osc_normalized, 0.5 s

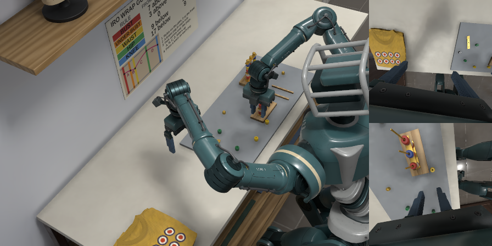R 376 -34 912, 1 0 -100, -99 -15 -1, 31. L 390 342 1087, 0 0 -100, 0 -100 0, 110. Base. Camera -439 1055 2289, 52 -46 -72, -73 -68 -10

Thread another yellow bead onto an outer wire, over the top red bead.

[-0.164, 0.286, -0.300, 0.000, 0.000, 0.000, 0.43, 0.000, 0.000, 0.000, 0.000, 0.000, 0.000, -1.00, 0.000, 0.000, 0.000]
